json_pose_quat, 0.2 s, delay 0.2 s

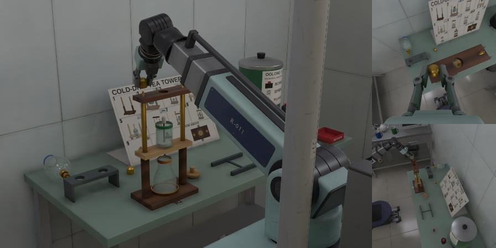R 700 -44 411, 61 -22 -76, -33 -94 0, 26. Base. Camera -512 799 791, 72 -60 -33, -64 -77 0
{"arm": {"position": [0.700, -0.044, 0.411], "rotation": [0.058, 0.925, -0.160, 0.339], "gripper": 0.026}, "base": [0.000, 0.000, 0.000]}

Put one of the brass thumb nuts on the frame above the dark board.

{"arm": {"position": [0.700, -0.044, 0.391], "gripper": 0.000}}
